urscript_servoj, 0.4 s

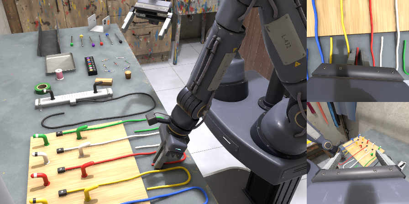R joints 24 -20 -4 132 56 57 67, 353 -204 311, 62 66 -41, 74 -67 4, 110. L joints -46 48 -24 128 45 -9 150, 399 45 15, 39 -9 -92, -22 -97 0, 15. Torso joints 452. Camera 624 584 639, -30 -76 -58, -93 36 0
servoj([0.4229, -0.3502, -0.0620, 2.2963, 0.9858, 0.9996, 1.1749]) # right
rq_move(0) # right
servoj([-0.8082, 0.8308, -0.4158, 2.2346, 0.7805, -0.1541, 2.6134]) # left
rq_move(220) # left
set_torso([0.452])

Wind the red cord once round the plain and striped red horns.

servoj([-0.8055, 0.8317, -0.4131, 2.2338, 0.7791, -0.1562, 2.6138]) # left
rq_move(255) # left
